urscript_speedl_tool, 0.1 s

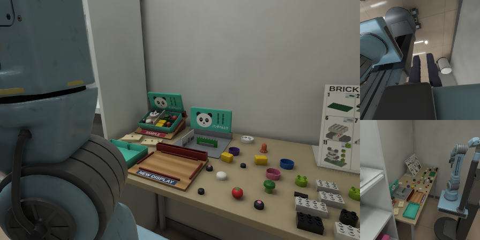R 157 67 113, 0 100 0, 88 0 -47, 13. Base. Camera 367, -1 30 95, 100 3 0

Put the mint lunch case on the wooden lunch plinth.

speedl(in_tool([0.152, -0.183, 0.068, 0.00, 0.00, 0.00]), a=5)
rq_move(209)
set_base([0.000, 0.000, 0.00])
